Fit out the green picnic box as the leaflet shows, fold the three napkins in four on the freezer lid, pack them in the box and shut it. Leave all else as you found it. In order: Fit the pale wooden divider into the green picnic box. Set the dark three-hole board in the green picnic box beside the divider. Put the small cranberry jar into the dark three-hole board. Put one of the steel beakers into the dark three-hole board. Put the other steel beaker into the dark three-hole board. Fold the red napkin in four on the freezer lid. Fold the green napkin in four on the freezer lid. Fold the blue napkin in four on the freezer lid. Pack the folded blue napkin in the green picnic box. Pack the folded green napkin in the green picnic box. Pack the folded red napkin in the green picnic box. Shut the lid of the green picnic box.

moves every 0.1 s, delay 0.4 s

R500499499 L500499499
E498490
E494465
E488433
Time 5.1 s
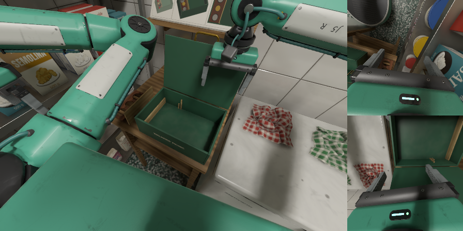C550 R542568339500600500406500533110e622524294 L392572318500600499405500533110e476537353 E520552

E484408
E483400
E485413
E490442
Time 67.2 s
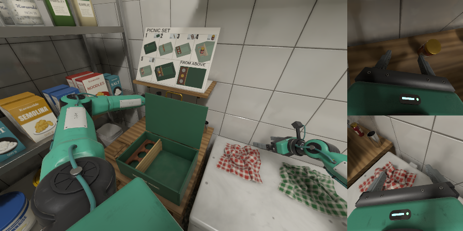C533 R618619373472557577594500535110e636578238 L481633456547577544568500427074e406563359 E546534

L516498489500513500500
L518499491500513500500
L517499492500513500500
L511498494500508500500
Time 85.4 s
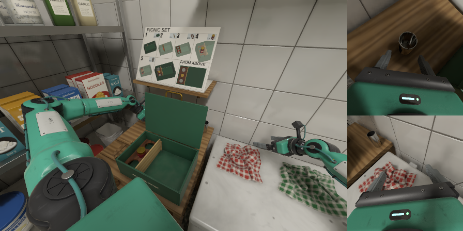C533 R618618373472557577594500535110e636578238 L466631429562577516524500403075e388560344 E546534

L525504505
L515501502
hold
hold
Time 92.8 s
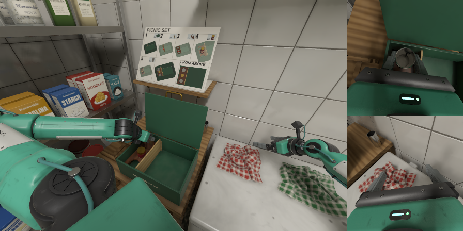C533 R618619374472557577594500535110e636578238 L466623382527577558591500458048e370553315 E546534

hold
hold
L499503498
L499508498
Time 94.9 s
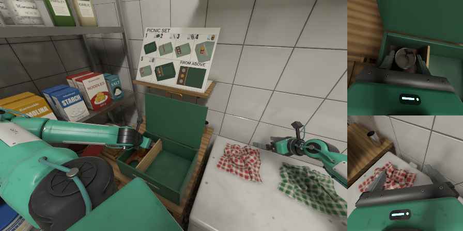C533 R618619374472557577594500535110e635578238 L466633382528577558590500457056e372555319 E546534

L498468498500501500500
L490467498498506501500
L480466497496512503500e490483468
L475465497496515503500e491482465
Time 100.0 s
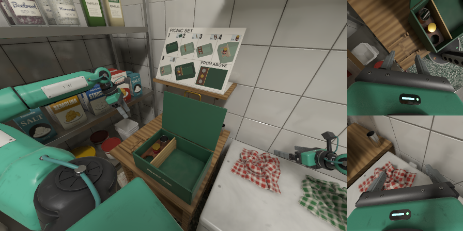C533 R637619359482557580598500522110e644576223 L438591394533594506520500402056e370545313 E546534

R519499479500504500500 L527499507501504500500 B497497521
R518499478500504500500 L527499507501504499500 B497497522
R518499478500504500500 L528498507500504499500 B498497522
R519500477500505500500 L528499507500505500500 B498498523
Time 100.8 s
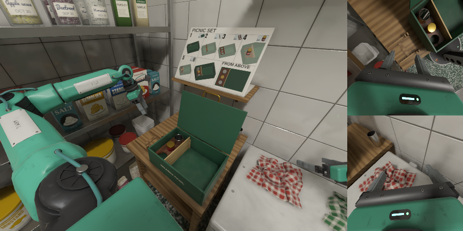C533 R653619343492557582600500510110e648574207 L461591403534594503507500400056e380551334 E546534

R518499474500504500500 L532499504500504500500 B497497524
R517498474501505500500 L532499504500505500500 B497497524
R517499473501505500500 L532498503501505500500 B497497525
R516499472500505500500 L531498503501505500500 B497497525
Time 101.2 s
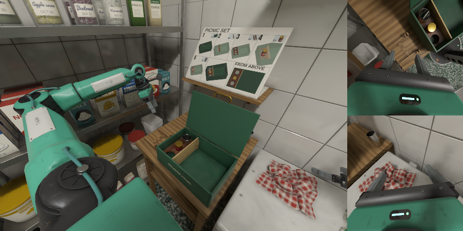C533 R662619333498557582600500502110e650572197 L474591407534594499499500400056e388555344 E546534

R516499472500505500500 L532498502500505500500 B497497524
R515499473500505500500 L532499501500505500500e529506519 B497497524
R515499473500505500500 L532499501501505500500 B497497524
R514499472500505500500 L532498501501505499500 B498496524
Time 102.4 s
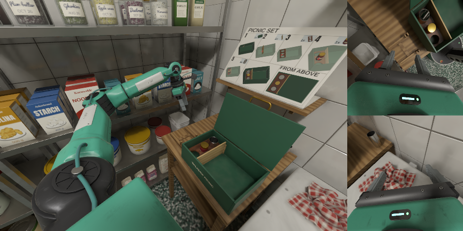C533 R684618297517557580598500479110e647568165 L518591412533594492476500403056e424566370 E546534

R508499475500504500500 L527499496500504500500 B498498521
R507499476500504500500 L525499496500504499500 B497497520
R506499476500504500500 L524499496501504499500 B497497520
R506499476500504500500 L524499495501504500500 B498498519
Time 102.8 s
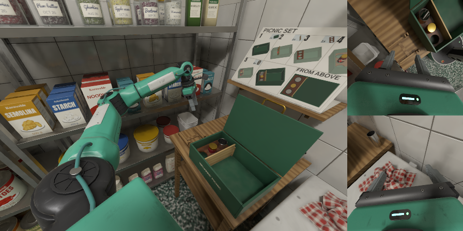C533 R689619285523557579596500472110e645566156 L531591412532594490470500405056e437567374 E546534

R505499477500504500500 L523499495500504500500 B498498518
R505500479500503500500 L522500496500504500500 B498498517
R504499480500503500500 L520499495500503500500 B498498517
R503498480500503500500 L519498494500503500500 B498498516
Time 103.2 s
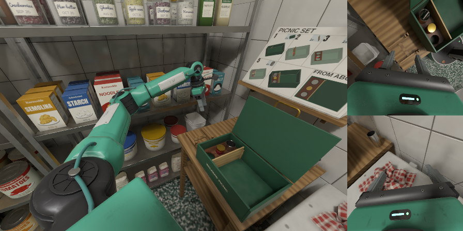C533 R692619274528557577594500466110e641565148 L543591410532594488464500407056e447567376 E546534

R502499481500503500500 L518498495500503499500 B498498515
R503499482500503500500 L517499495501502499500 B499498514
R502499484500503500500 L515500496501502500500 B499498513
R502499485 L515500496500503500500 B498498512
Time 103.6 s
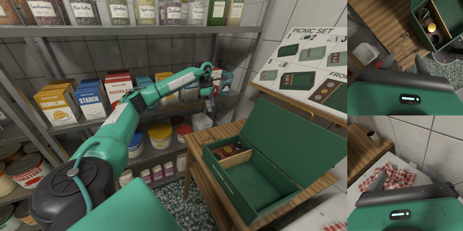C533 R695619265532557576592500461110e638565141 L553591409531594486459500409056e457567377 E546534

R501499486500502500500 L513499495 B498499511
R501498487500502499500 L511498495500502500500 B499499510
R500498489500502499500 L510498497500502500500 B499499509
R501499490500502500500 L510500497500502500500 B499499509
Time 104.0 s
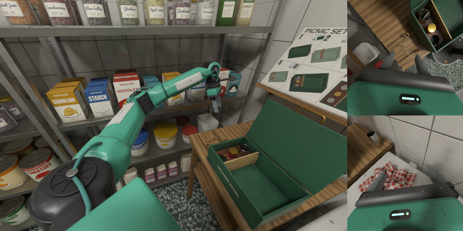C533 R697619257535557574590500457110e635564136 L562591407531594485455500411056e465567377 E546534

R501499490 L508500497 B499499508
R499499492500501500500 L506499497500501500500 B499499506
R499499494 L504498497 B500499505
R499499495500501500500 L503499498500501499500 B500500504
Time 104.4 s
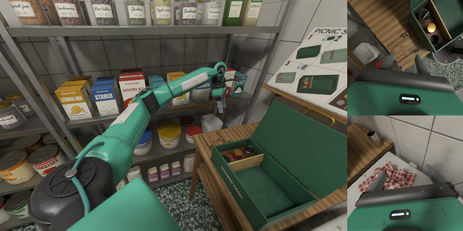C533 R698618252537557573589500455110e633563133 L567591406530594484452500412056e471566377 E546534

R500499497 L502500499 B500500503
R499498498 L501500499
hold
hold
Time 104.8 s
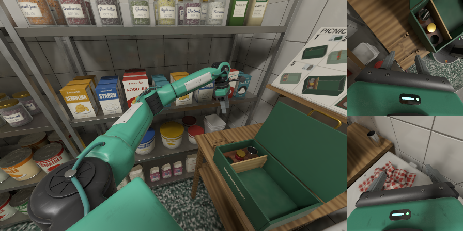C533 R698619248539557573588500453110e631563130 L571591404529594483450500413056e475566377 E546534

hold
hold
E494501
E475503
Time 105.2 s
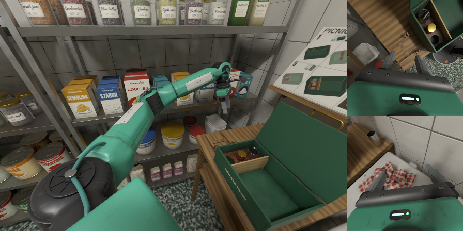C533 R698619247539557572588500452110e631562130 L572591404530594483450500413056e475566376 E546534

E445507
E413511
E384515
E365518
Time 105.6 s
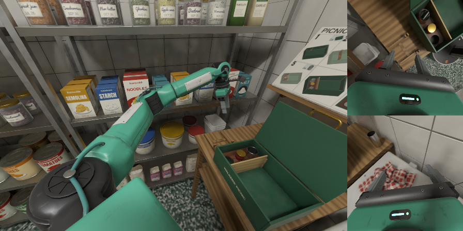C533 R698619248539557572588500453110e631562130 L571591404530594483450500413056e474566376 E545534

E357519
E362518
E378516
E404512
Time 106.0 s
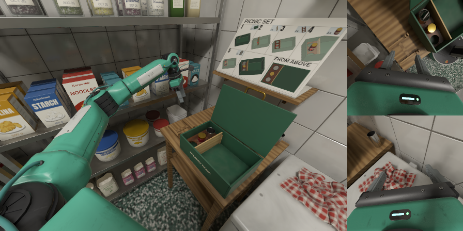C536 R676618323508557582600500491110e660561188 L498590418534594496488500401056e420565354 E523537

E438508
hold
hold
hold
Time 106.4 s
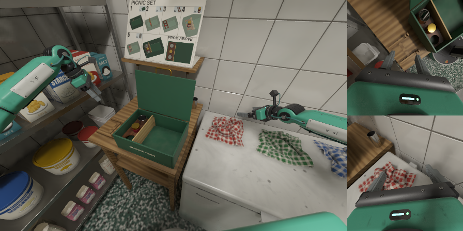C541 R596616404461557572588500548110e657560283 L396588385531594516545500411056e366564288 E489542

hold
hold
hold
R482502504498499498465
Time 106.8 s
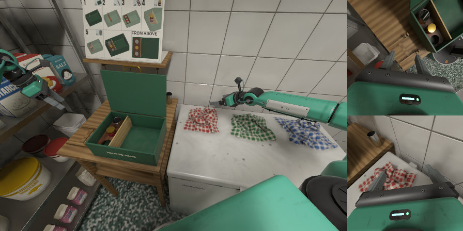C542 R568616417450557565579500561110e647560307 L373588366528594520558500419056e359563266 E480543

R464505509496498496500
R456505512495497495500
R457505512494497495500
R458505511494497495500
R459505511495497495500
R459505511495497495500e466502534
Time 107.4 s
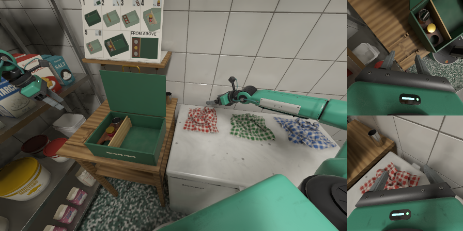C542 R560617419450560563578500562089e643561314 L373588366528594520559500419056e358563266 E480543

R458505511495498495500e464499533
R458505511495498495500
R459505511495497495500
R459504511495497495500
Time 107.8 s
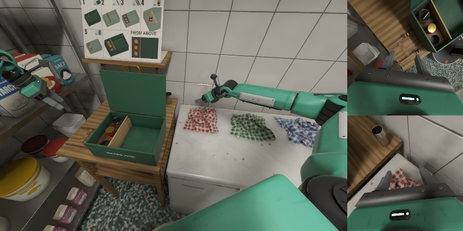C542 R541620425453569554575499566075e631564328 L373588366528594520559500419056e359563266 E480543

R459505510495497496500
R459505511495498496500
R462505510496498495500
R477502505498498497500
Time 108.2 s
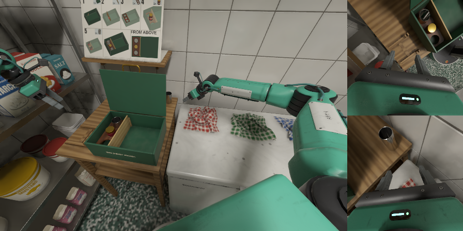C542 R523622430456577546572499569075e615563342 L373587366528594520559500419056e359563266 E480543

R493499501
hold
hold
R494503506
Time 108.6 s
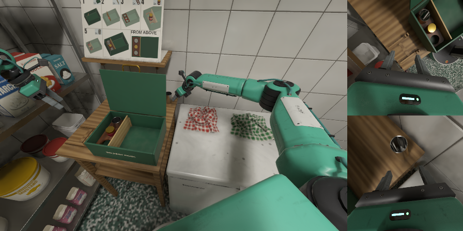C542 R505625435460583538569500572075e595564351 L373587366528594520559500419056e359563266 E480543

R487506514
R484507516
R485506515
R487504513
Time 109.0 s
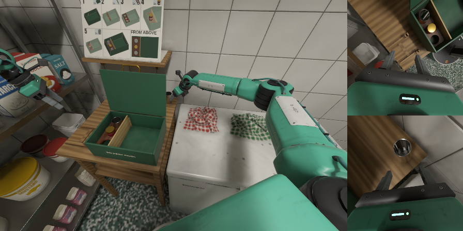C542 R503625435460584538569500573075e593564352 L373587366528594520559500419056e359563266 E480543

R488502511
R488502510
R489502509
R494501505
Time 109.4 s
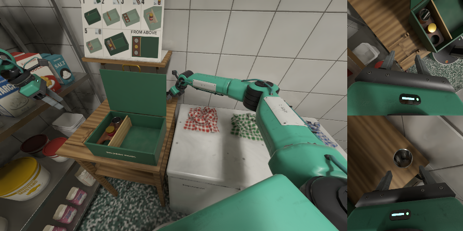C542 R497629442461584537569500573075e583567355 L373587366528594520559500419056e359563265 E480543

hold
hold
R501498499
hold
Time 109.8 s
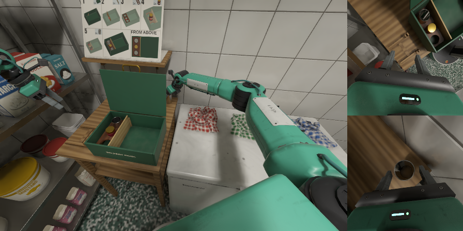C542 R492630447460584538569500573075e573569356 L373587366528594520559500419056e359563266 E480543

R500499499500500500496
hold
R501499498500500500496
hold
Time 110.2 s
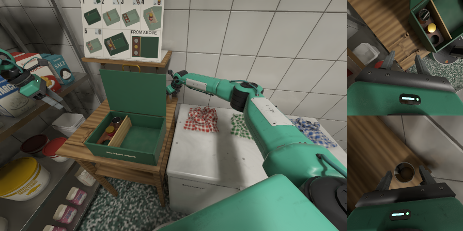C542 R491630448460584538569500573075e572569356 L373587366528594520559500419056e359563266 E480543

R501499499500500500496
hold
R500499498500500500496
hold
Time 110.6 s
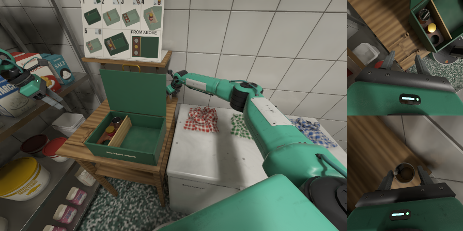C542 R491630448461584538569500573067e572569356 L373587366528594520559500419056e359563265 E480543

R501498499500500500496
hold
R500499499500500500496
hold
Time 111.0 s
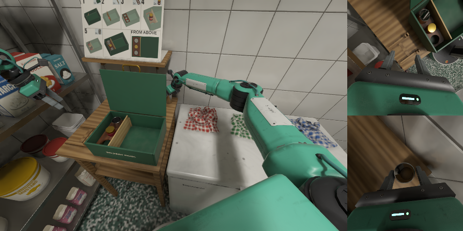C542 R491630448461584538569500573059e572569356 L373587366528594520559500419056e359563265 E480543

R501499498500500500496
hold
hold
hold
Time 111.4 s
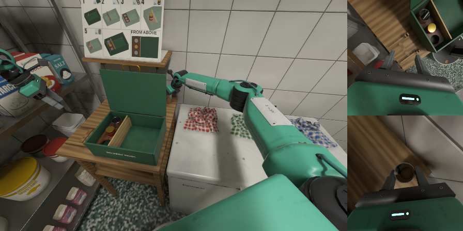C542 R491630448461584537569500573051e572569356 L373587366528594520559500419056e359563266 E480543

R500498499500500500496
hold
R501494499
R503490497
R511490490
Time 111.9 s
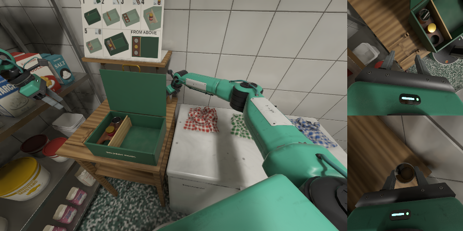C542 R491630448461584537569500573049e572569356 L373587366528594520559500419056e359563265 E480543

R520491482
R525491479
R525492478e532492492
R524493478
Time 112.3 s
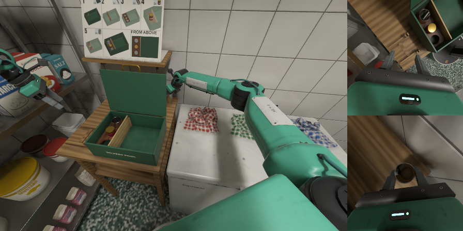C542 R492628447461584537569500573049e573568356 L373587366528594520559500419056e359563265 E480543

R523493478500501500500
R520492473500503500500
R518490467500505500500
R517490465500506500500
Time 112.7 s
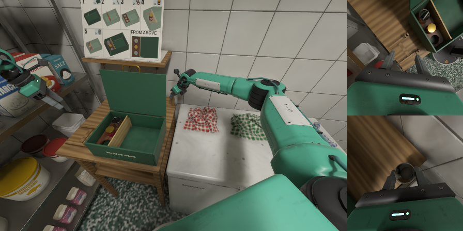C542 R502625438461584538569500572049e588565354 L373587366528594520559500419056e359563265 E480543

R517490465499507500500
R516490466499507500500
R516490466500507500500
R516490465500506500500e523493485
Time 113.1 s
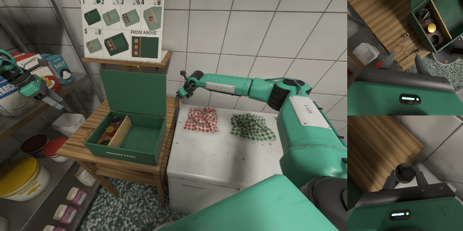C542 R510622428462584540572499569049e603562348 L373588366528594520559500419056e359563265 E480543

R517490465499506500500e520492486
R517490465499507500500
R514490465500507500500
R504488465500505500500
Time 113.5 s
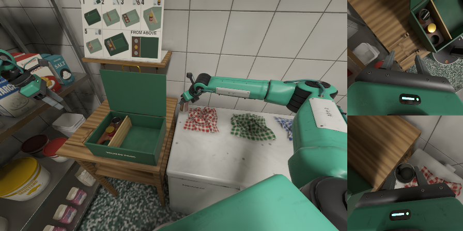C542 R518618411467584544580500560049e615560342 L373588366528594520559500419056e359563266 E480543

R494487465500504500500
R489486464500504500500
R487486463500504500500
R488486464500503500500
